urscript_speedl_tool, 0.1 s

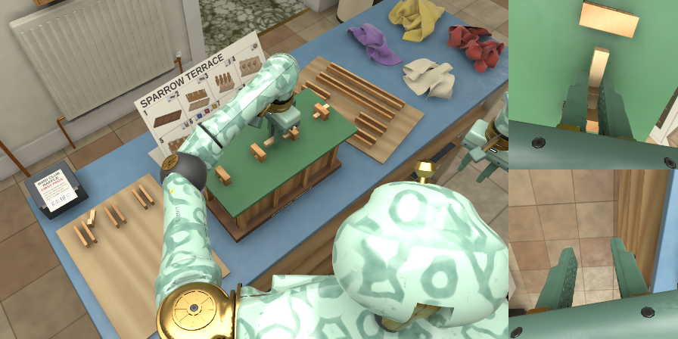R 490 742 487, -1 100 1, -75 -1 66, 34. L 53 785 622, 0 100 0, -63 0 77, 11. Base. Camera 1005, 0 83 55, 100 0 0

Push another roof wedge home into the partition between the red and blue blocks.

speedl(in_tool([0.000, 0.000, 0.000, 0.00, 0.00, 0.00]), a=5) # right
rq_move(176) # right
speedl(in_tool([0.024, -0.003, 0.052, 0.01, 0.05, 0.03]), a=5) # left
rq_move(255) # left
set_base([0.000, 0.000, 0.00])
